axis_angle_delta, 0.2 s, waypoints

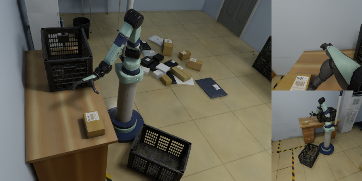R 350 -455 907, 71 -30 -63, -18 -95 24, 96, tips 15 -37 106, 21 129 107, 4 131 108, -13 131 104, -31 125 83. Camera 1413 -630 1925, -66 34 -67, 35 93 13

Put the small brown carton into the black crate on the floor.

position: 2.0 2.9 -4.8; rotation: 0.45 -0.63 0.62 12.8; thumb: 0.0 0.0 0.0; middle: 0.0 0.0 -0.1; ring: 0.1 -0.1 0.0; little: 0.0 0.0 0.1
